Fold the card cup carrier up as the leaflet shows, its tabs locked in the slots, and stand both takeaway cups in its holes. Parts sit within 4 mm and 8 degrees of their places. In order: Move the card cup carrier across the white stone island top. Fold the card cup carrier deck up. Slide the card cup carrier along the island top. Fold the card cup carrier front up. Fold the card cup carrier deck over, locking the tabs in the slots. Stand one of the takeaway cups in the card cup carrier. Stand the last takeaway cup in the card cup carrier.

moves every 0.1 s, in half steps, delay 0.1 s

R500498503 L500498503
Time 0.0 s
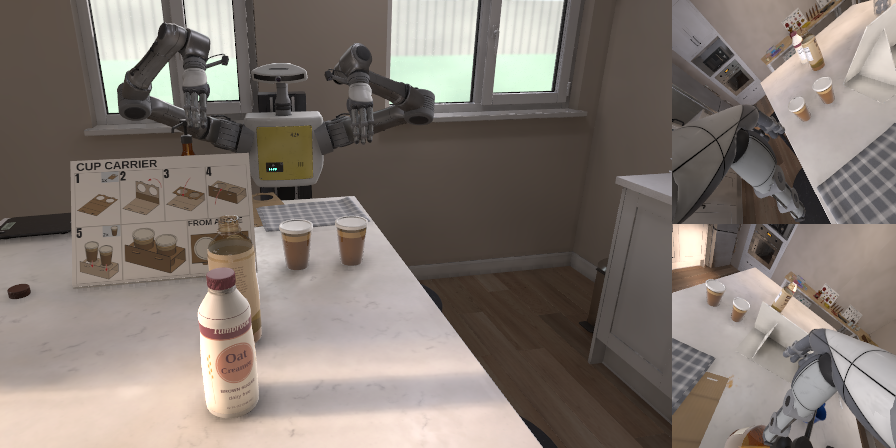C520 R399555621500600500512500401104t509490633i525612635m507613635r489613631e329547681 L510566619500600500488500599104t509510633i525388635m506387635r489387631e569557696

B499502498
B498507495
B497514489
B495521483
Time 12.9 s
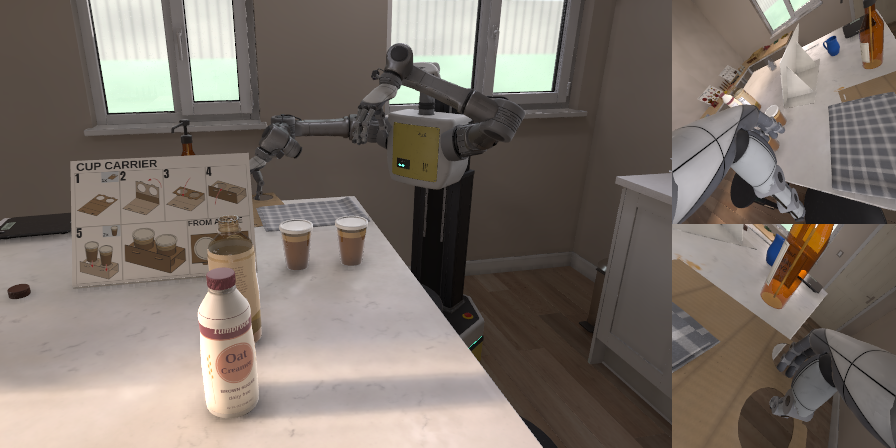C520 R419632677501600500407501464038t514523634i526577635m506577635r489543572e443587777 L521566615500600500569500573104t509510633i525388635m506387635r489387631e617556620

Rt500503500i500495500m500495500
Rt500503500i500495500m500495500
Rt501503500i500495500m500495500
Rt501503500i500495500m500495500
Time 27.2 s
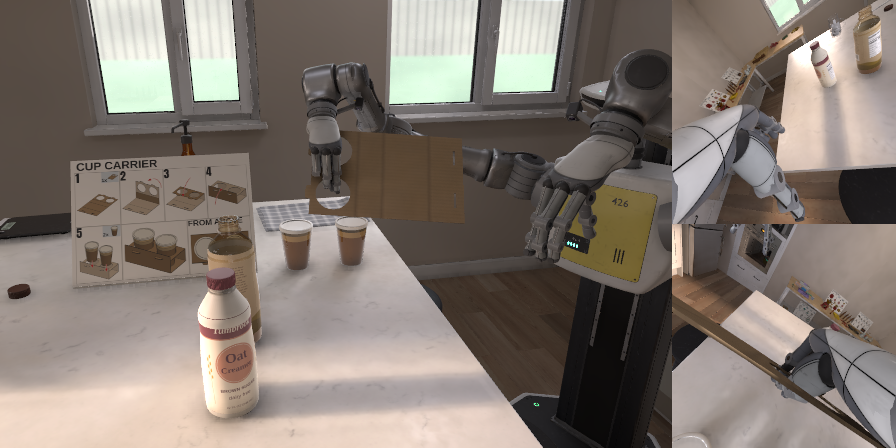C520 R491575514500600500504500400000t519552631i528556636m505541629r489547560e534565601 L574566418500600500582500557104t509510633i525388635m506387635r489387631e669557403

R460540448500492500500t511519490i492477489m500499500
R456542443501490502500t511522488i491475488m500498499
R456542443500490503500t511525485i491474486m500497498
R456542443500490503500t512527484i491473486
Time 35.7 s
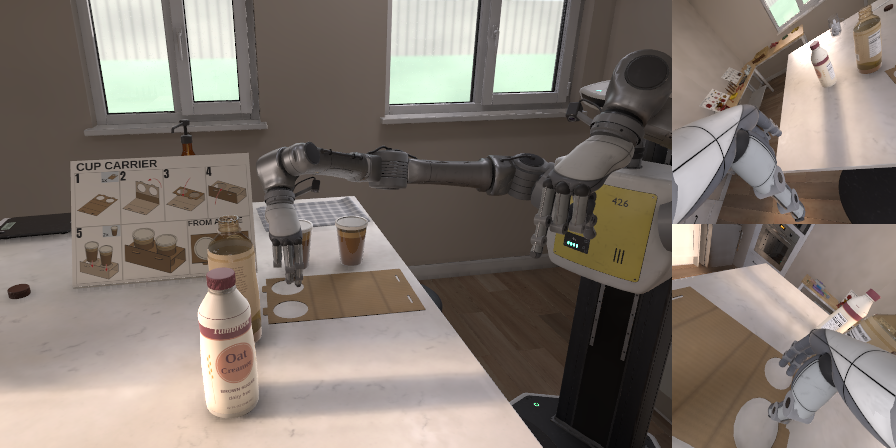C520 R470618499500600500517500401055t512512635i524592637m506574630r489543571e531581577 L573566418500600500582500557073t509510633i516390635m507453580r489456571e669556403

Rt498486498i494512497m501489466
Rm501498487
Rm501500494
Rm500500497
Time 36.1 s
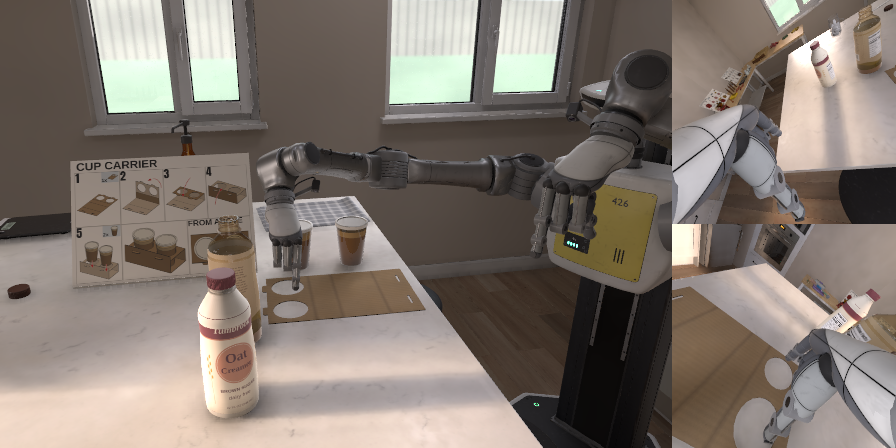C520 R470618499500600500517500401072t509490633i517609635m506547583r489543571e531581577 L573566418500600500582500557073t509510633i516390635m507453580r489456571e669556403

R503496500500504500500t501503500i500498500 L501502507t501495501i500503501
R503488500500510500500t501507501i500495501 L495508519500502500500t501492501i500506501
R500476500500520500500t501510501i500492500 L487520535500506503500t502489500i500509500
R494460499499534498500t502510500i500494499 L478534560500510503500t502490500i500510500
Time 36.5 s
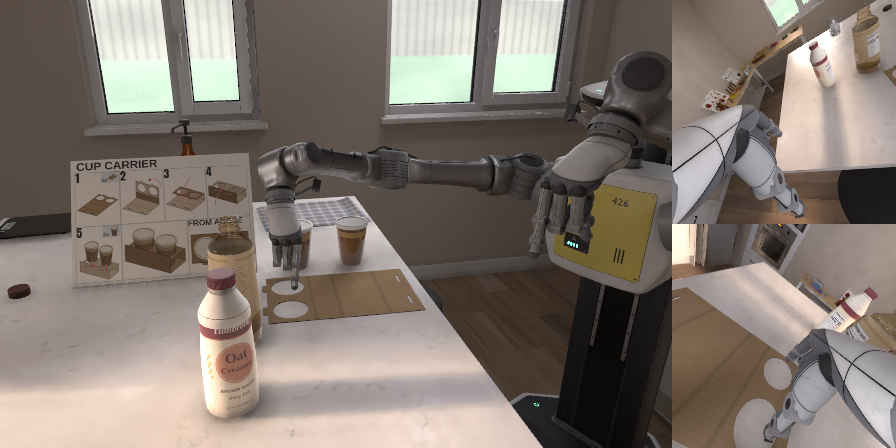C520 R470617499500600500513500401066t509493633i516604636m506547580r489543571e531581578 L573567419500600500582500557067t509506634i516393636m507453580r489456571e668557403

R493452498500542497500t502511500 L472544578500512503500t502490499i500509499
R490454500502546499500t502510497i500495499e504472515 L465550585500512503500t502490496i500510496
R490464497502550499500t502510494i500493496e503474513 L465552588500512503500t502490493i499510493
R490476497500550497500t503510491i500490493 L465552588501514504500t503490490i500510490
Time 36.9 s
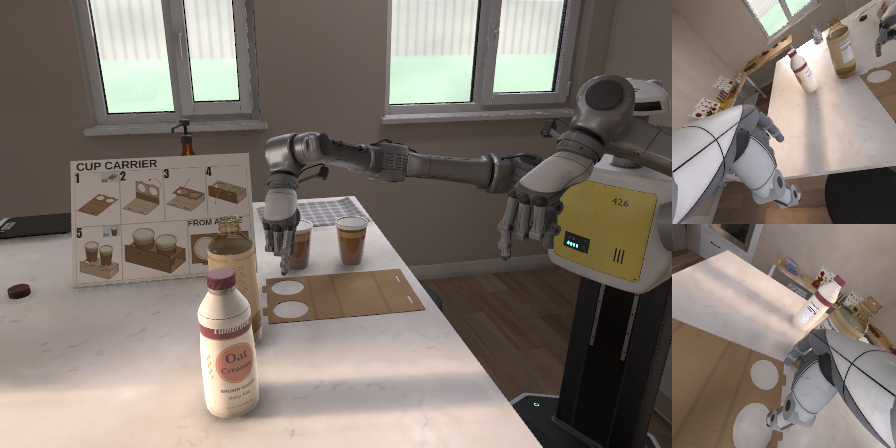C520 R468609499502600501484501401050t511507633i516598636m506547580r489543571e531576582 L566576434498600500587502550047t512492633i517406635m507453580r489456571e661560404

R490488497500550497500t503510490i500490490 L465552588501514504500t502490492i500510492
R488494497500550500500t502510494i500490492 L465554588501512504500t502490495i501510495
R489498496500550500500t502509497i501490495 L465552588501512504500t502492498i501510498
R489498496502550499500i501490498 L465552588501514504500i501506499e441526528
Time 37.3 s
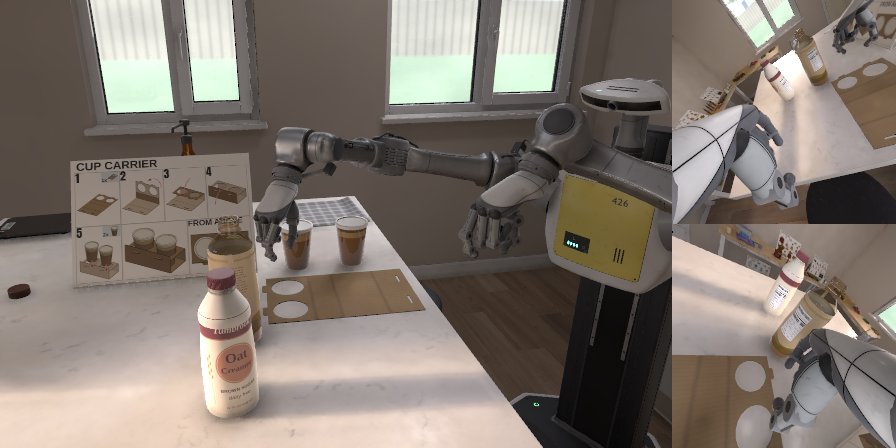C520 R465606498504600500449502414030t515520623i516584626m506547580r489543571e531573585 L558588453496600500591504542027t515479623i517419624m507453580r489456571e649566408

R489498496502550499500 L466552590500514503500i500504500
R491502495502548499500t500502500 L467550589500514503500t500497500
R492512496502550499500t499498502e501496472 L465552588501514504500t499503502i501506499
R490530497500550497500t500504499i502490496m500500498r500500498 L465552585501514504500t500501500i500501500
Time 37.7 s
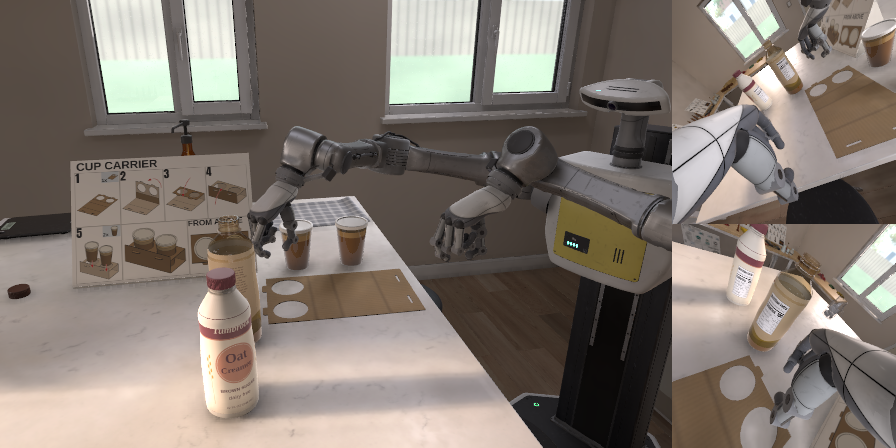C520 R462606497506600500422504438019t516525622i517574624m506547580r489543571e532572583 L550599472494600500594506532019t516475622i517426624m507453580r489456571e636571415

R490544497502548499500t500501500i500499500m501500500r501500500 L466552587501514504500t500498500i500499500
R492556496502548499500t501503499m500500501 L465552588501514504500
R495554496502542499500i499505502r500500501 L466552587501512504500e450534546
R498542497502532499500 L468550583501512504500
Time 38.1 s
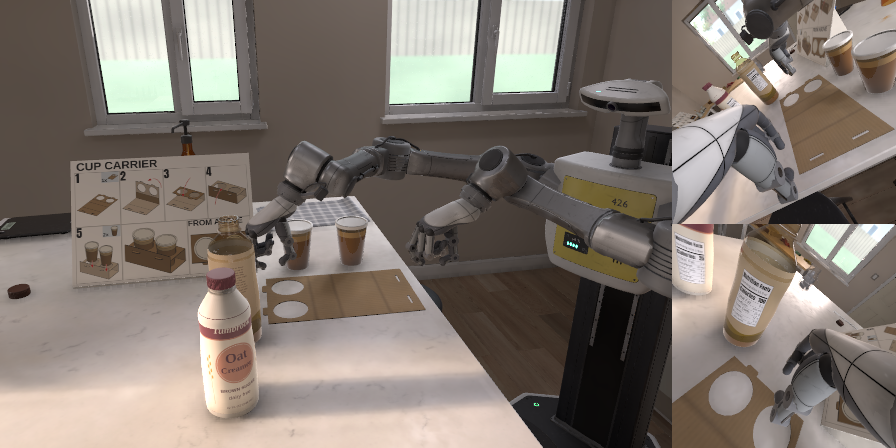C520 R460615496507600498405506470016t516527622i518572623m507547580r490543571e531575579 L542611491492600501597508523018t516474623i518426624m507453580r489456571e623579425

R500522497500520500500 L471544573501510504500
R503508500501508502500 L480532553501508504500
L489518531501506504500
R504498499 L497506512
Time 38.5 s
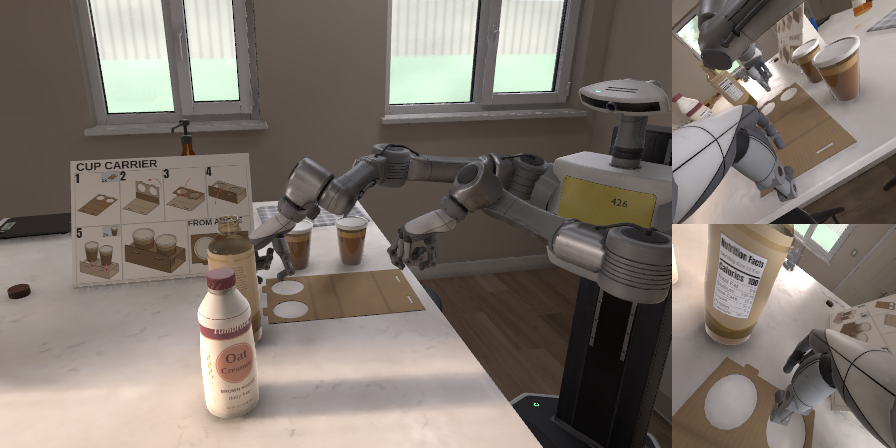C520 R459621496507600497401507486016t516528622i518574624m506547581r489543571e531578576 L536620507490600501598509515017t516473623i517426624m507453580r489456571e614584435

hold
hold
hold
hold
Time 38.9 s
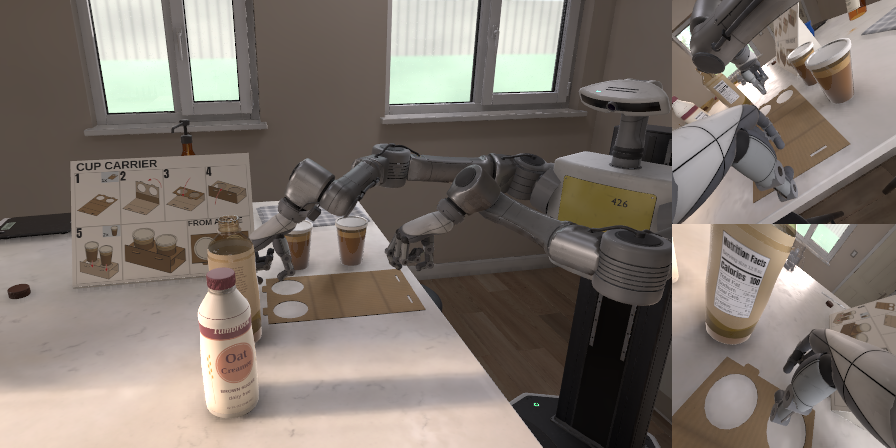C520 R459622496507600497401507486016t516528622i518574624m506547581r489543571e531578576 L535621509489599502598511514017t516473623i517426624m507453580r489456571e614585436

hold
L504496499
hold
L504496499
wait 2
R504504499 L503504500
R504514499 L502514499
R504526499 L502526499
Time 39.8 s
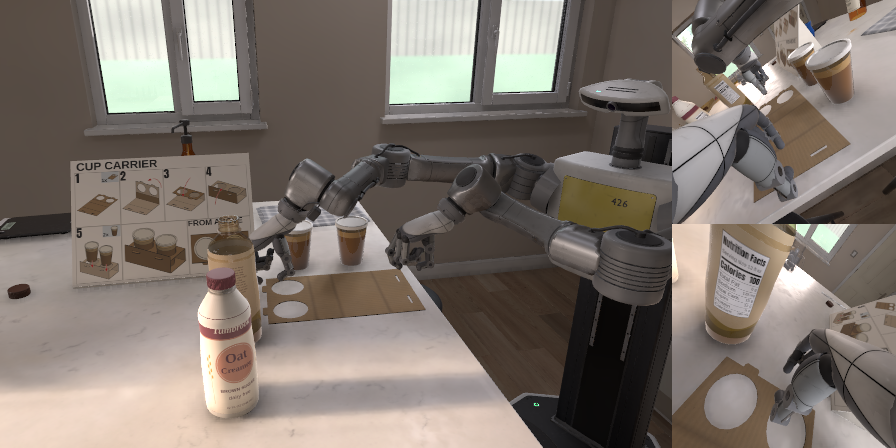C520 R459622496507600497401507486016t516528622i518574624m506547581r489543571e531578576 L535621509489599502598511514017t516473623i517426624m507453580r489456571e614585436

R504532499 L502534499
R506532501 L502534499
R506528501 L502528499
R506522501 L503522498e500514500
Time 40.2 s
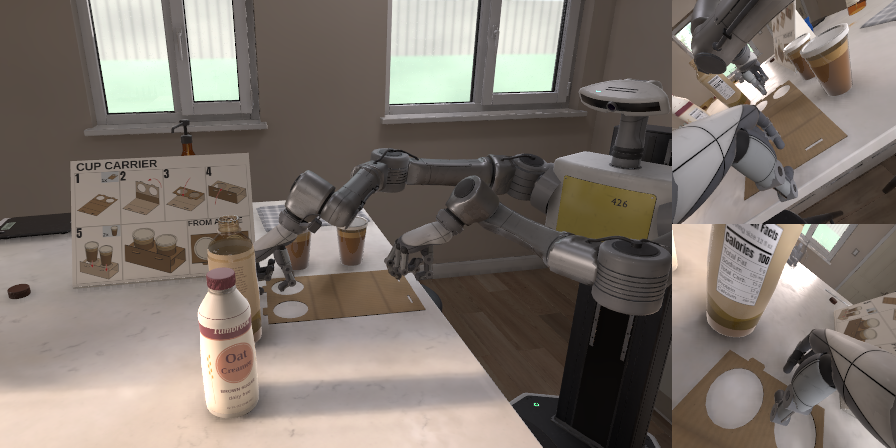C520 R459629496507600497401507486016t516528622i518574624m506547581r489543571e531582576 L535628508489599502598511514017t516473623i517426624m507453580r489456571e614590435

R504514499 L503516498500500500500e500508500
R504510499 L503512500e502506499
R503508500 L503508500
hold
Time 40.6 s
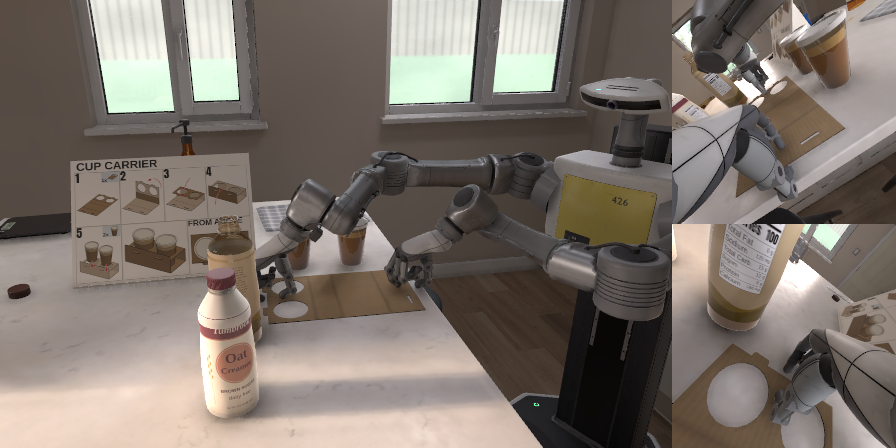C520 R459632496507600497401506486016t516528622i518574623m506547581r489543571e531583577 L535632508489599502598511514016t516472622i517426624m507453580r489456571e614592435

L502502499
hold
Ri499501501
R504504499
R507504499500500497500 L499502498
R511504501i499501502 L493502498
R517506502502500496500 L488504497
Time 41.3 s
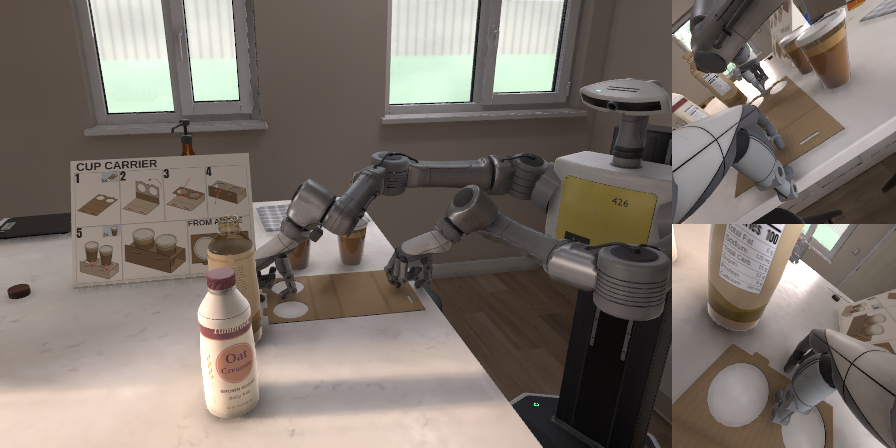C520 R460632496507600497401507486017t516528622i517574623m506547581r489543571e531584577 L535632508489599502598510514017t516473622i517426624m507453580r489456571e614592435

R521508504501500494500 L482506496
R522510503501500494500e499496498 L482506496t500500501
R520510502e499500498 L485506497
Ri500495500e499504496 L489506496500500500500
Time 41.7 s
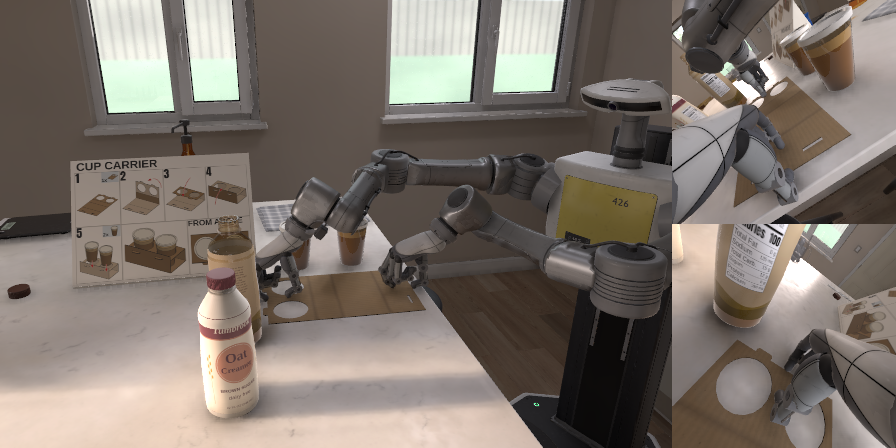C520 R463632496508600497401508486019t516528622i517580625m506547581r489543571e531583579 L531632508489599502599510514021t515477622i517426624m507453580r489456571e613592437

R510510503502500499500i501491499 L492506496500500497500t501494501
R510506503502500503500i501489499 L494502495499500493500t501491501
R512498503501500507500i502487498 L494496495501500489500t502489500
R512490503500500513500i502485497 L494490495502500486500t502488500
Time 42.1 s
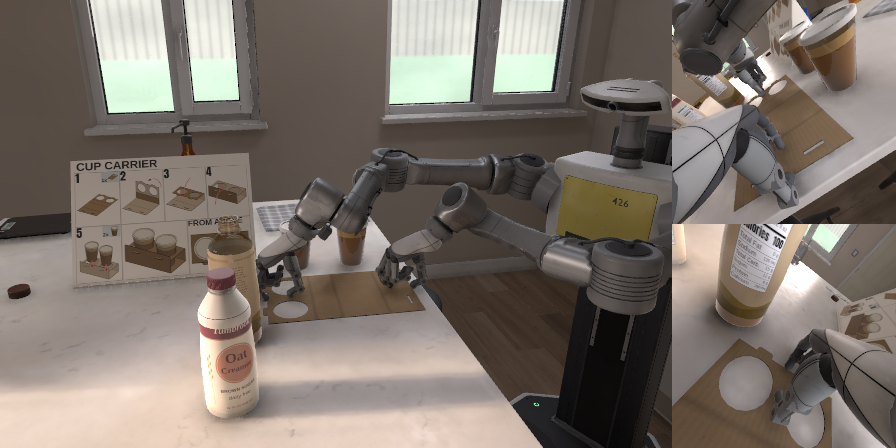C520 R464632496505600497401505486021t516528622i516582626m506547581r489543571e531582580 L530632508494600503599505514024t515480623i517426624m507453580r489456571e612591438

R516482501498500517500i502484496 L495484496502500483500t503485498
R518472501497500515500i502482495 L495476496502500486500t503483497
R518470501497500512500i503481494 L495472496501500489500t501492498i500504499
R517470499i503479493 L493472498t501483495i502515494m500500498r500500498
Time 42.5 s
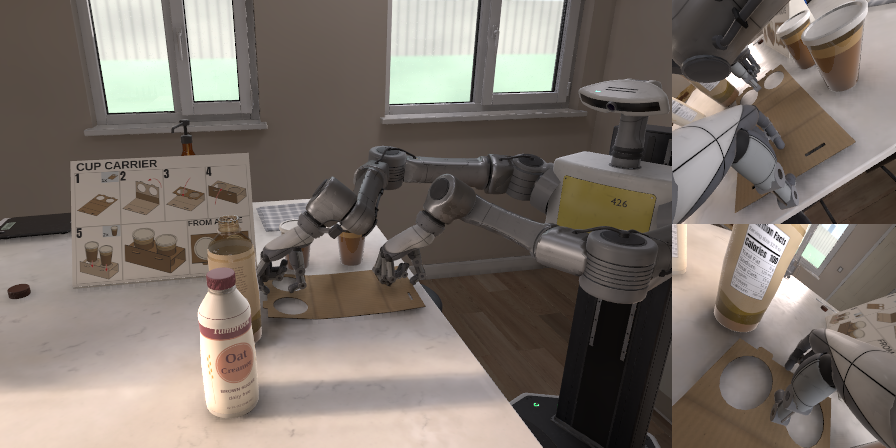C520 R464628497494600495401493486021t516528622i516582626m506547581r489543571e530582585 L530629508506600504599493514026t514481625i517426624m507453580r489456571e611587440

R514474499501500502500i504478492 L493474498500500497500t502473491i504524488m500500496r500500497
R512478499i504478492 L496480498t503465489i505524487r500500497
R512486499i504479491 L496486498t503467489i503515493m500500497r500500497
R502498499i500497499 L503498500t499504501i496481509m500500502r500500503
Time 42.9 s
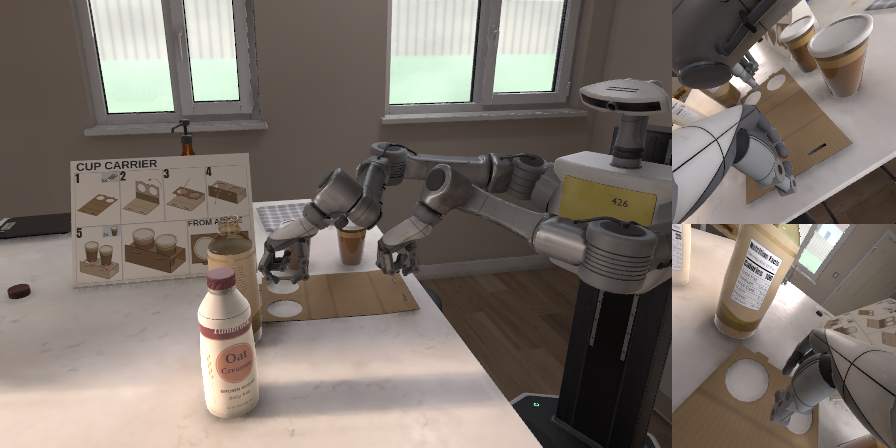C520 R466623497492600495401491486011t516528622i520563620m506547580r489543571e531579586 L529625507509600505599491514000t518461619i522449613m507453576r489456568e610584442

R493510498i498511504 L512506503t498511503i496479509
R485518497500500497500i497513505 L522514503499500506500i496479508
R476520496501500492500i498509503 L528518504499500511500m500500502r500500501
R471518495502500483500 L534514504498500517500m500500502
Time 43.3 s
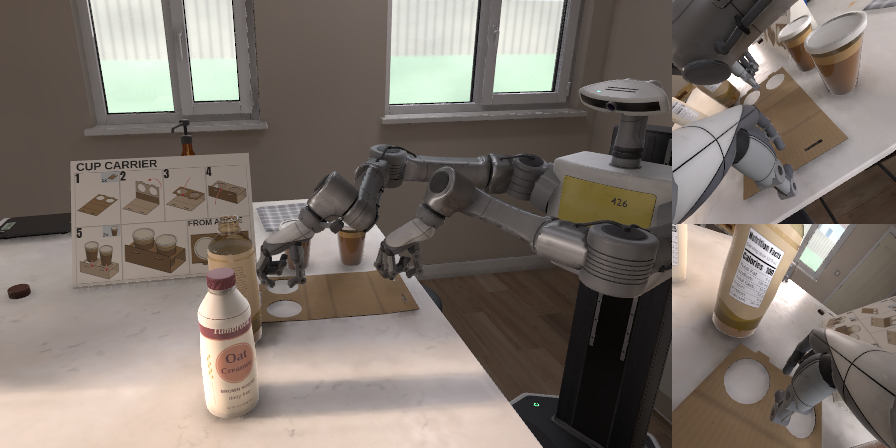C520 R463626497494600496401493486015t516528622i518571622m507547581r489543571e531581585 L531627508506600504599494514014t516471622i518427623m507453578r489456571e611585441

R468510494503500478500 L535506503497500522500e518516471
R476502496502500480500 L530504502496500521500
R488498497502500486500i500501500 L522502503497500515500
R496498501 L512500503
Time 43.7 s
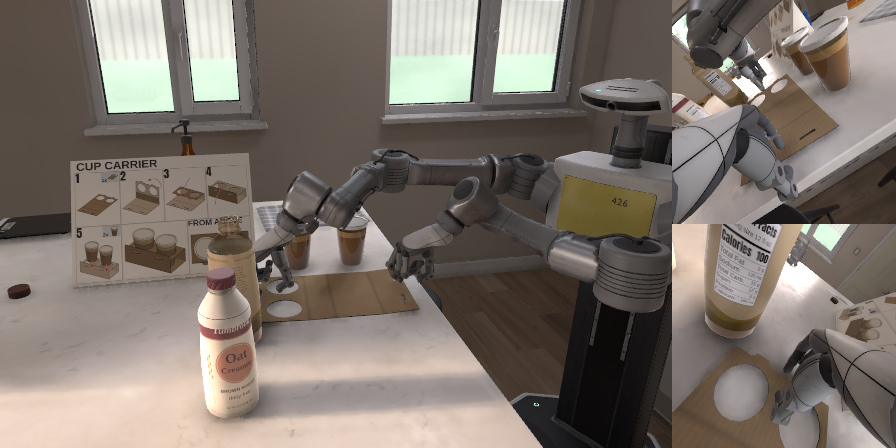C520 R458628495509600497401509486016t516528622i518573623m507547581r489543571e531581575 L537629508491600502599509514016t516472622i517426623m507453580r489456571e614588435

hold
hold
hold
hold
hold
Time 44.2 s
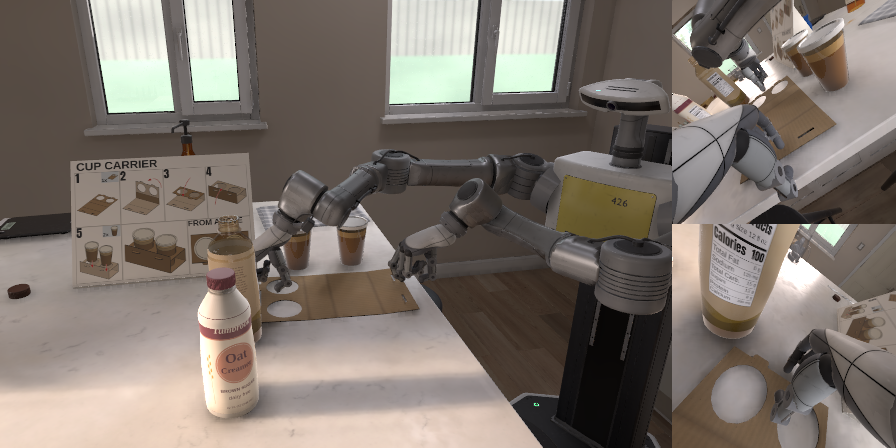C520 R457628496511599497402510486017t516528622i518574623m506547581r489543571e531581573 L537629509490599502598510514016t516472622i517426623m507453580r489456571e614589435

R501498502 L496502498
R501500502500502503500 L489504496501502502500
R500504503 L482508496
R500506503501502504500 L479508493500502500500
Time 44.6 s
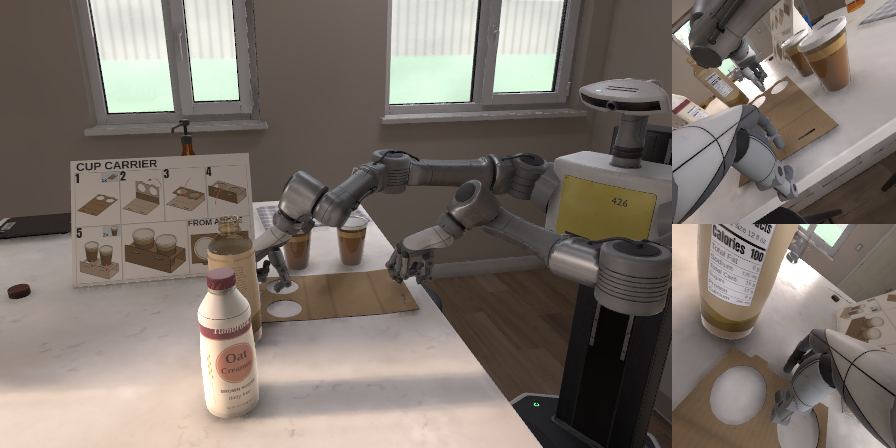C520 R457629496509600497401509486017t516528622i518574623m506547581r489543571e531581573 L535630508489599502599510513016t516472622i517426623m507453580r489456571e614589435

R500510503 L484506495
R503514500500502503500 L490502497
R506514501
R506510501 L500498500
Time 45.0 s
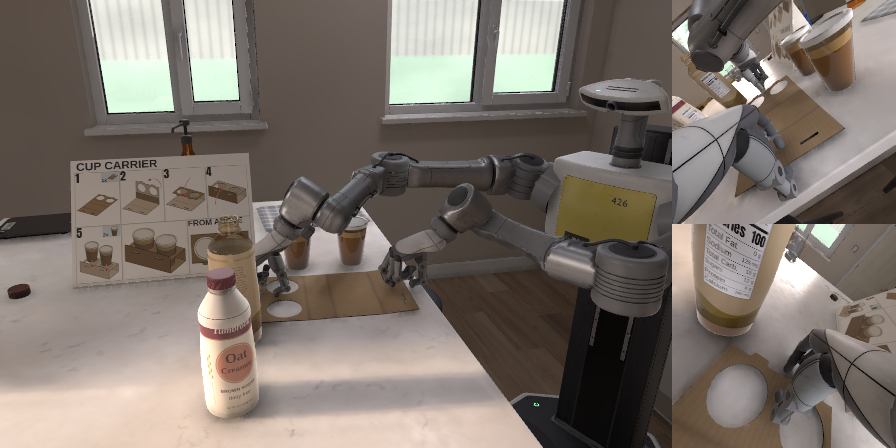C520 R456632496508600497401507488017t516528622i518574623m506547581r489543571e531583574 L532631507490599502599510513016t516472622i517426623m507453580r489456571e613591436

R508506501 L499498498
R513506500500500497500e502500496 L496498498
R518506501i500499501 L490500497
R522506503501498494500 L488500497
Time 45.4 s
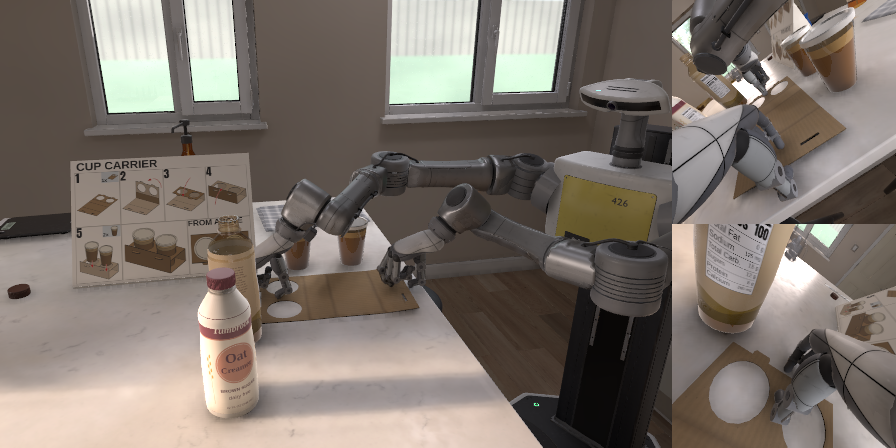C520 R457633496508600497401507488017t516528622i518575623m506547581r489543571e531583575 L531631507490599502599510513016t516472622i517426623m507453580r489456571e613591436

R522508503 L489498499
R518510501502500496500 L492498499t500499500
R514512502i500494501
Ri500492500 L498500497t501495499
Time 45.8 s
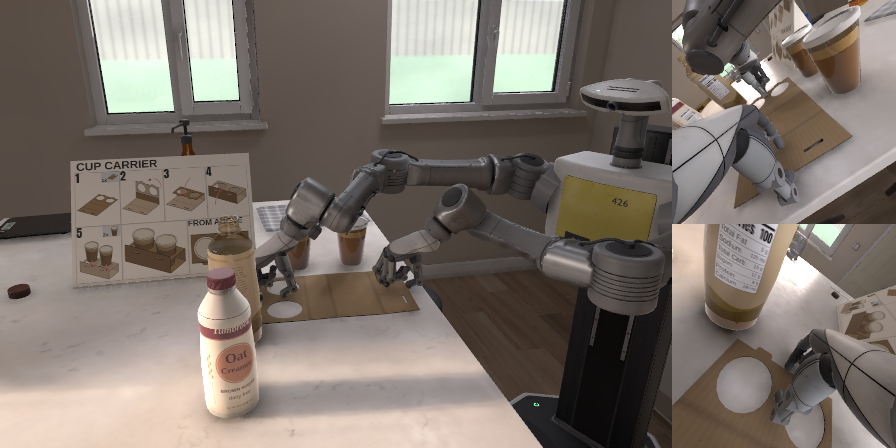C520 R460632497509600497401508488020t516528622i517580624m506547581r489543571e531582577 L528631507490599502599510513021t515477623i517426623m507453580r489456571e613591437

Ri500490500 Lt501493499
Ri501488499 Lt501492499
Ri501487499 Lt502491499
R510512503i501486498 L499498498t502489499
R512508503501500502500i502485498 L499496498t502488498
R514502502501500507500i502484497 L499494498t502487498
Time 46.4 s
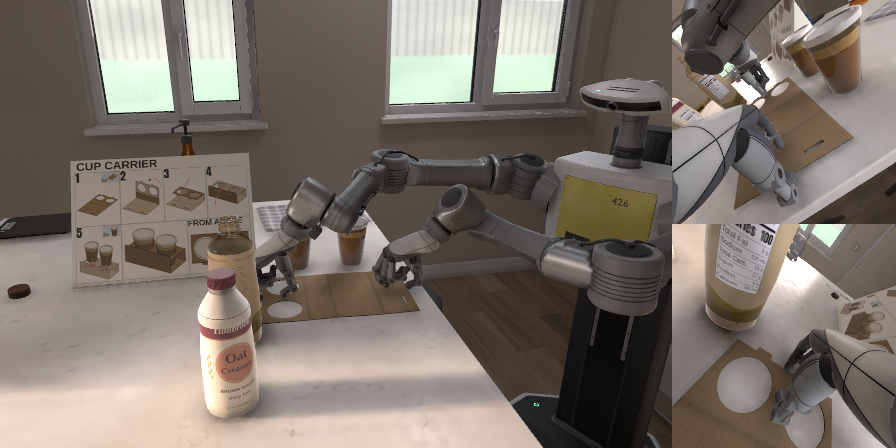C520 R460632496508600497401508487019t516528622i517580625m506547581r489543571e531582577 L528632507490599502599510513022t515478623i517426623m507453580r489456571e612591437

R514494502500500510500i502483496 L500492500t503486497
R514486502498500514500i502481495 L499490498t503485497
R516478501499500516500i503480494 L499486498500500503500t503484496
R520476500498500514500i503480493 L500484497t503482496
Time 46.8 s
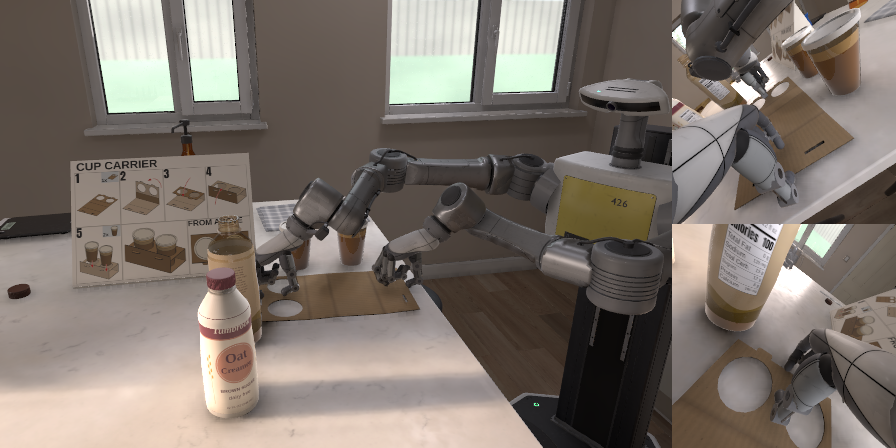C520 R460630497500600496401499487019t516528622i516580626m506547581r489543571e530582582 L528631507490599502599510513022t515478624i517426623m507453580r489456571e612590437

R519474498499500508500i504478492 L500484497499500506500t503481495
R517474499500500503500i504478491 L499484496499500508500t504481495
R514476499500500500500i504477490 L498486497499500508500t504480495
R513482497500500500500i504477490 L498490497498500507500t504480495
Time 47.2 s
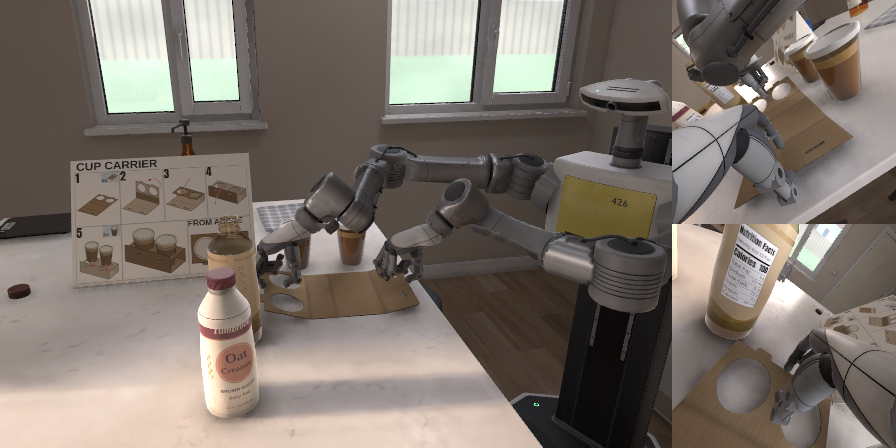C520 R462625497492600495401491488019t516528622i517579626m506547581r489543571e531580585 L528627507486599502598513512021t515477623i517426623m507453580r489456571e613589437

R510494497i504478490 L498496497498500501500
R508506497e500500490 L498502497501500494500t504481495e495490504
R501518494e500502487 L495506496502500483500
R495526494i503481492 L495510496503500475500
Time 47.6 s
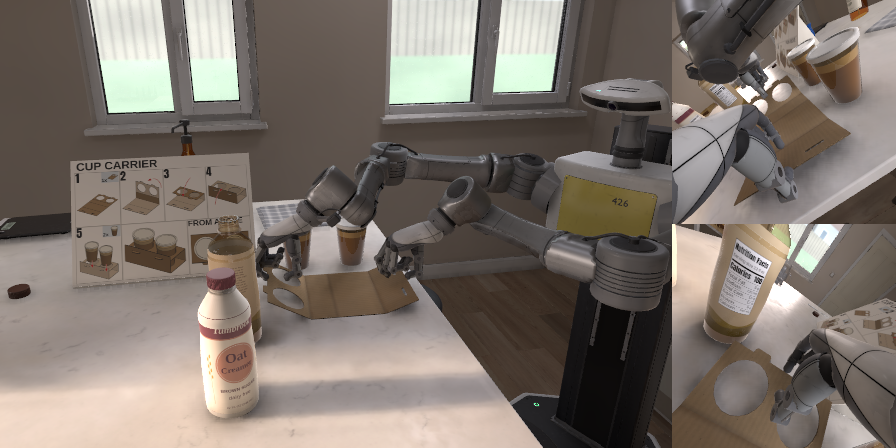C520 R462622498491599495401490488016t516528622i518574623m506547581r489543571e531579585 L529626507486599502598513512017t516473622i517426623m507453580r489456571e613588437

R491528495501500494500 L500510497503498478500t503482495
R487528493501500489500i502483493 L507508499502500486500
R481520492502498480500i502485494 L517506499500500503500
R478510494504498476500i502488495 L526504500498500517500t503486496
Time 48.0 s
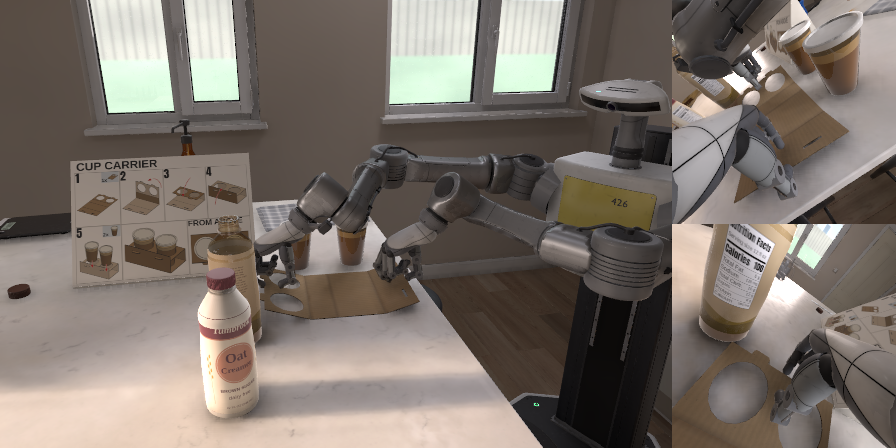C520 R458626497495600495401494488014t516528622i518568621m506547580r489543571e531580581 L530628508501600504599498512013t517469621i517426623m507453580r489456571e612585439

R482502493504500479500i501492497 L526502500498500520500t502490497
R489498496502500486500i500498500 L521500501498500514500t501497500
Ri498511505 Lt500502501
R501498502i497514506 Lt499505502i500502501
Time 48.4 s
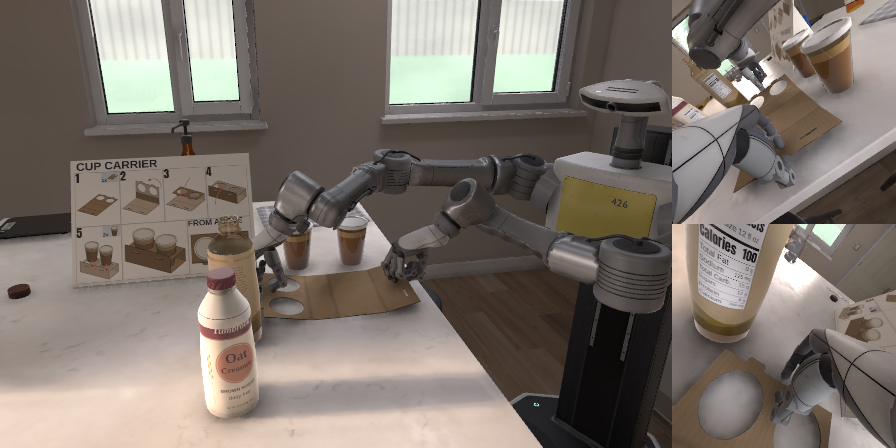C520 R454628496510599497401510487009t516528622i520558617m507547580r489543571e532581571 L534629507490599502599510512003t519458619i517425623m507453580r489456571e614589435

Ri498513504 L504500502500500500500t499507502
Ri499507502 Lt498509502
Lt498509502
Lt499507501i500500499
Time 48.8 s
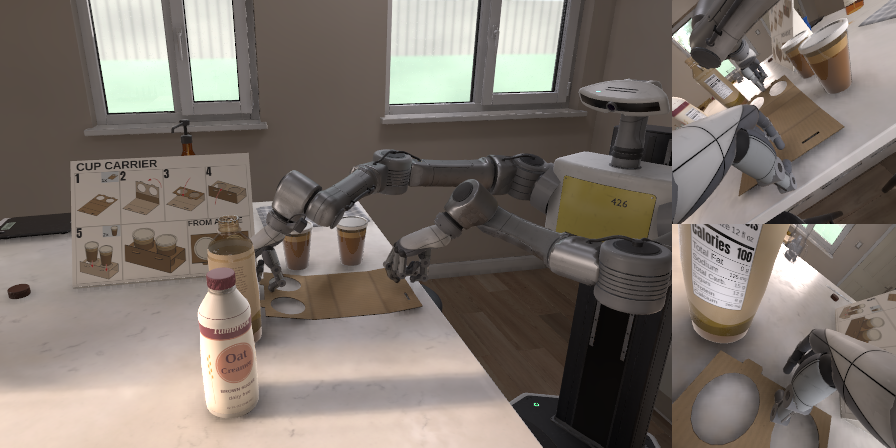C520 R454628496511599497401510487016t516528622i518573623m507547581r489543571e532581570 L534629508489599502599510513009t517465621i517427624m507453580r489456571e614589435

hold
R506498501
R513498500 L500500500
R520498500502498499500 L497502500500498500500
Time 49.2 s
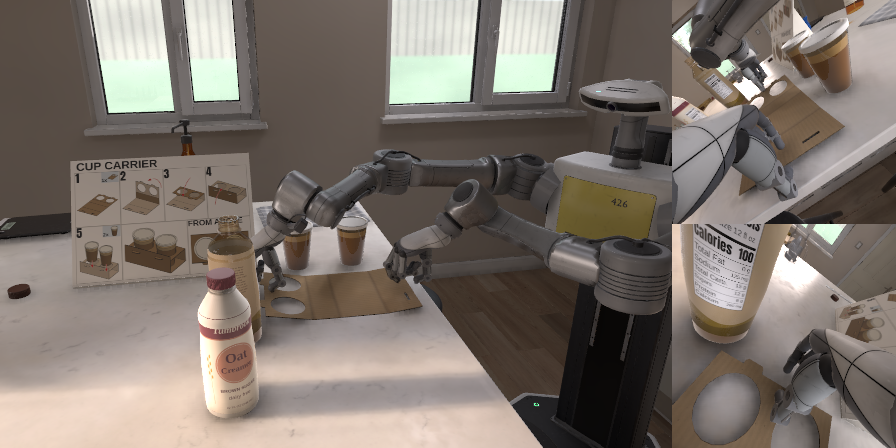C520 R454628496510599497401510487016t516528622i518574623m506547581r489543571e532581570 L534629508489599502599510513015t516472622i517427623m507453580r489456571e614589435

R524500499 L494506502
R527500499499498498500 L491506502500498500500
R526500500499498498500 L489504499
R521498501 L490500497498498501500
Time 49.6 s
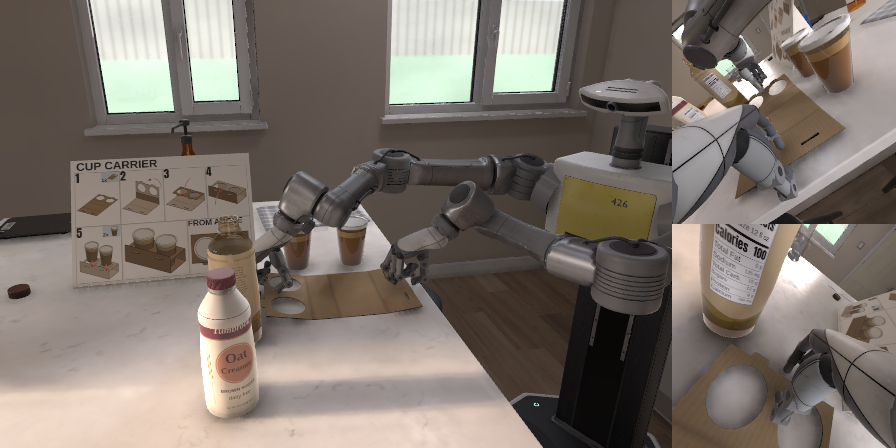C520 R458629496511599498402511486016t516528622i518574623m506547581r489543571e531581574 L532630508490599502599510514016t516472622i517427623m507453580r489456571e613590436

R516496501500500497500 L493498498
R511490501501500494500 L495492496
R508482501503500490500 L496486498500500503500
R510474500503500485500i500496499 L497478500499500508500
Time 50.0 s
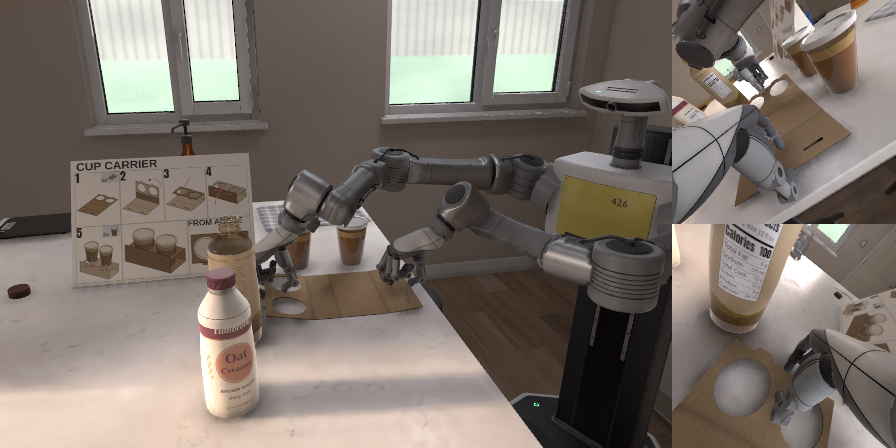C520 R461628496513599498402513486018t516528622i517577624m506547581r489543571e531580575 L530630508490599501598510514019t515475622i517427623m507453580r489456571e613590437

R510466500504500479500i500495499 L497470500499500516500t501495499
R516460501504500476500i500494499 L495462496497500522500t501494499e505494491
R524454502503498478500i501493499 L489458496496500528500t501493499e505496491
R534452504504498482500i501492498 L485458497496500528500t502491499e504498492
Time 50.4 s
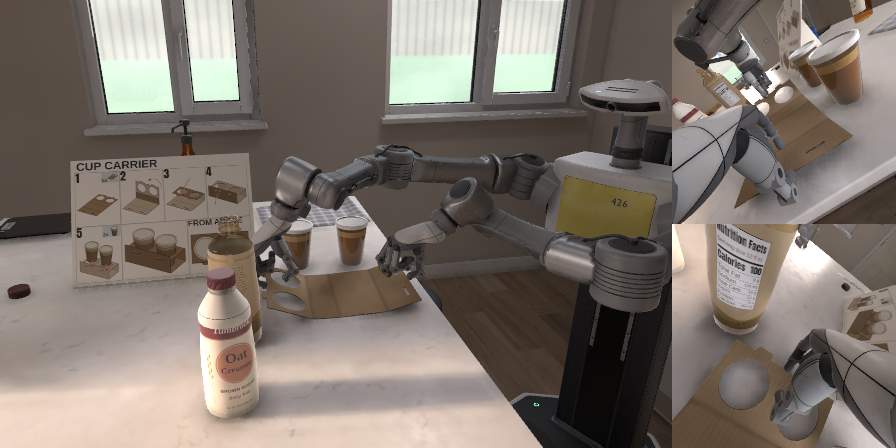C520 R462622496527596500404526487018t516528622i517578624m506547581r489543571e533576568 L529625508480598501597520514021t515477623i517427623m507453580r489456571e613588436

R542456505503500488500 L478462494497500525500t502490499
R545462506503500490500i501492498 L468466494496500524500t502489499
R541466507 L462472494496500521500
R535474506e500482513 L457482493498500520500t501495499
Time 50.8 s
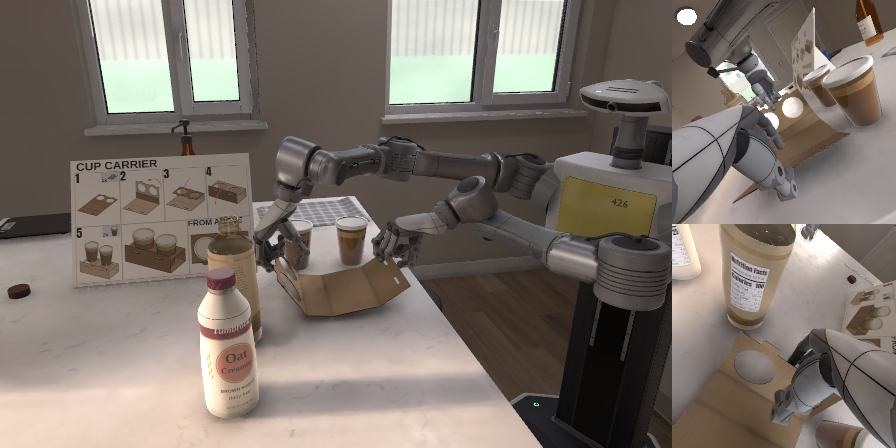C520 R470613497536593501408536487016t516528622i517574624m506547580r489543571e534571568 L523617507462593498592538513015t516471622i517427623m507453580r489456571e614588436

R528484504500500497500 L453490491498500520500
R517490502 L451500490498500514500t500499499
Ri500498500 L453510491499500508500
Ri500499500 L461512492t500501500
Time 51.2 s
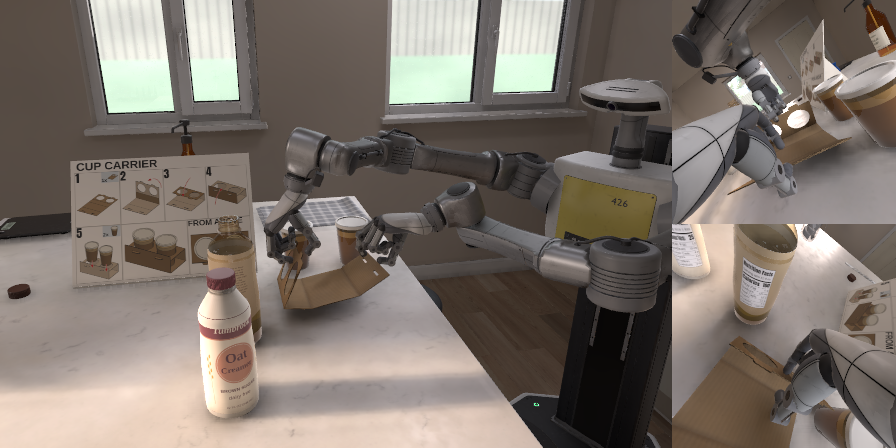C520 R475609498537593502408537487015t516528622i518571623m506547580r489543571e533568572 L512614505452588496587548513012t517468622i517427623m507453580r489456571e612590438

R502500499i500501501 L476508496
R494504499 L499500498t500502500
R482512496i499502501 L524492502e507496489
R472522494500500503500i499504501 L542488505502500499500t500502500e508488484
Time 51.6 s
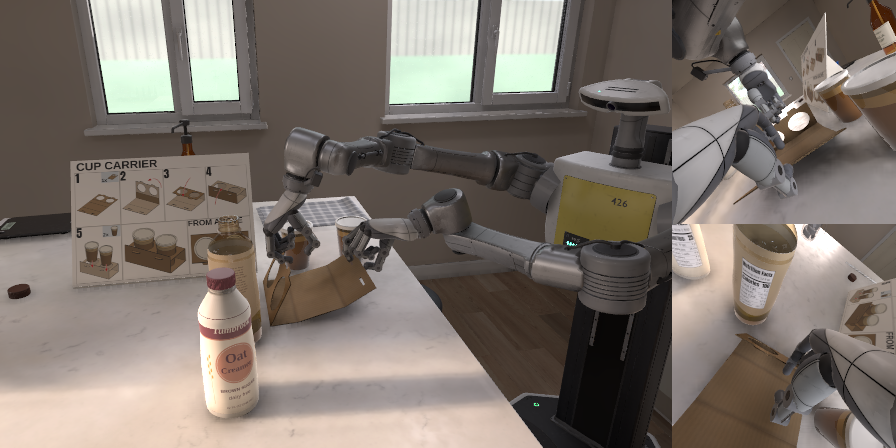C520 R474609498537593502408537487014t516528622i518569622m506547580r489543571e534568571 L506616504451587496586550513014t516470622i517427623m507453580r489456571e610593441

R464534493i498507502 L551492506502500493500
R461542492501500504500i497513505 L552500508502500486500t500502501
R464542495499500506500i497512504 L549506508502500483500
R475530497499500506500i498510503 L547504509502500483500
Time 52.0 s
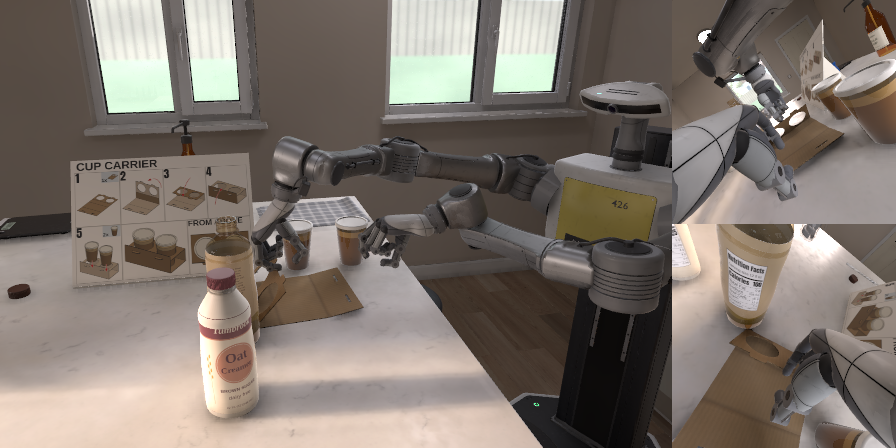C520 R467615497536593501408536487014t516528622i518570622m507547581r489543571e535573563 L516615506454589497588546513015t516472622i517426623m507453580r489456571e613590437

R482516499499500506500 L543496507502500486500
R484500499e510502464 L536486500503500490500t499504500i499496500
R490486500501500502500 L528480494505502494500t499507500i499493500
R503472500503500498500 L522478480511504491500t498510501i499490502
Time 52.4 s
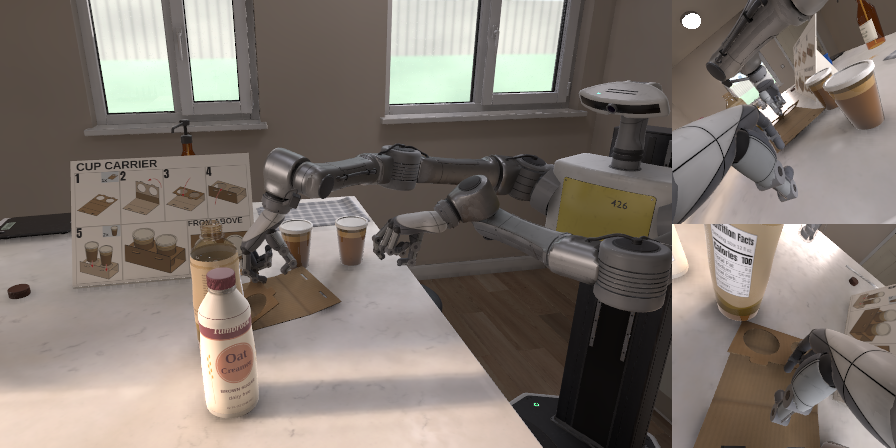C520 R461619496533594501407533486018t516528622i517576625m506547581r489543571e535575558 L525615507463593499592537514017t516473622i517426623m507453580r489456571e614588435

R517462502504500495500i499502500 L519482465519504488500t498511505i499489505
R525454503505498494500i500499499 L514486456522506486500t497513508i500491507
R531454507504498492500i500498499 L510488451523506484500t497514510i500489510
R529462505504498492500i501496499 L507488444526506485500
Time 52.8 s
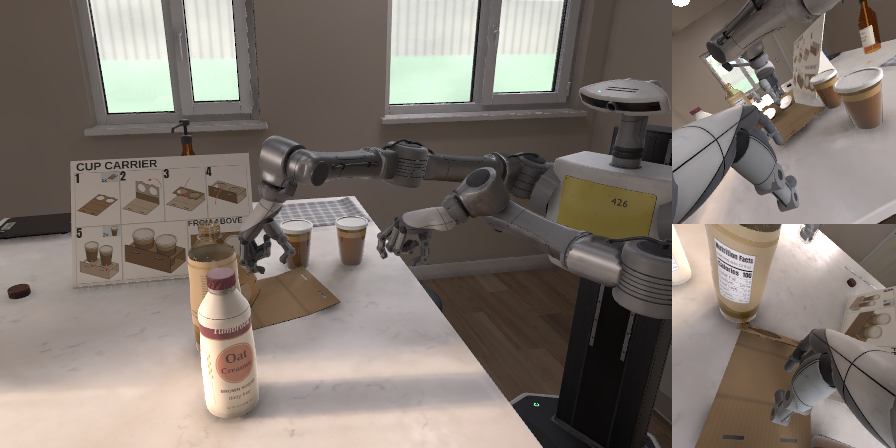C520 R462612496537593503408537486019t516528622i517579625m506547581r489543571e538570551 L529612501470595510595528515037t513486627i516413628m507453580r489456571e620587428

R522474508i501496499 L501492436528504484500t498508503i500492504e541498458
R518486504503500498500 L494498424528504481500t499503501
R512494506 L487500421530502480500t500501500
L484506427530502480500
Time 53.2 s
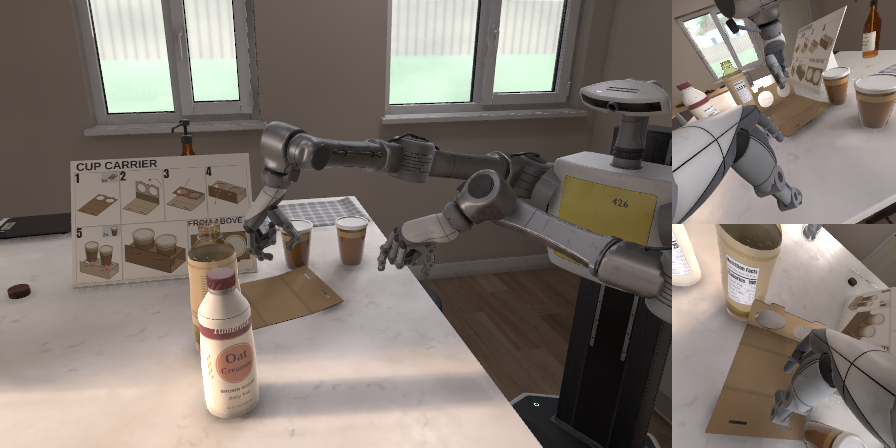C520 R465606497540591505410541486017t516528622i518575624m506547581r489543571e541567547 L529611488484594530598512515053t511497634i516402635m507453580r489456571e628587419

L481514439532502483500
L473526462533500487500
R509500505 L465538487533498490500
L467540503528498494500
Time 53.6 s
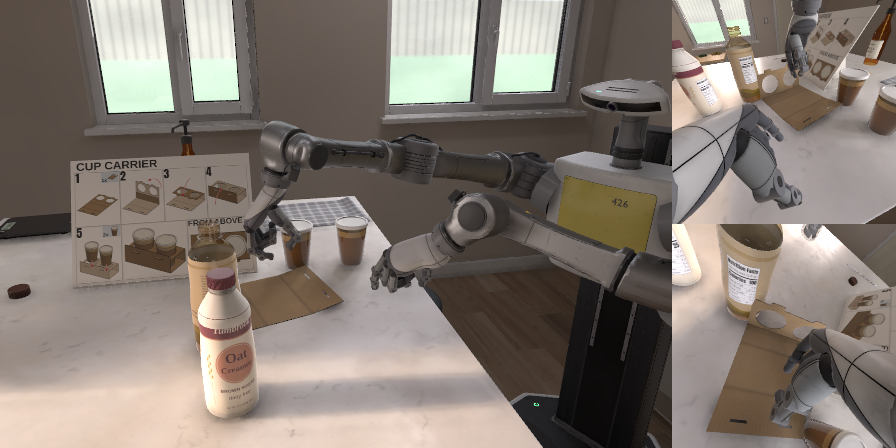C520 R465606497541591506410541487017t516528622i518574623m506547581r489543571e542567544 L524614477496586552599496514053t511497634i516402635m507453580r489456571e631591417

L475532507520498497500
L488518504512498499500
hold
L503500500
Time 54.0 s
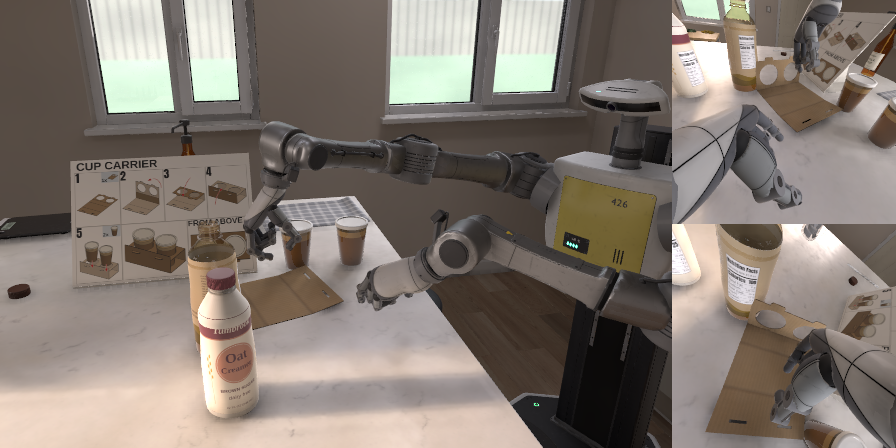C520 R465606497541591506410541487017t516528622i518574623m506547581r489543571e542567544 L518621478499576565598489514053t511497634i516402635m507453580r489456571e628598420

hold
hold
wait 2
L502498503
hold
